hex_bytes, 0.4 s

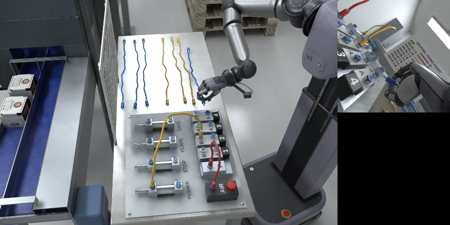R 114 812 827, -55 83 -12, -76 -55 -34, 3, tips 15 28 90, 15 48 91, 5 38 52, -8 36 47. Base. Camera 893, -1 73 69, 100 1 0

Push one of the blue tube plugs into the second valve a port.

8A98F7745625650587FFF800800800800800800800800800800800800800800800
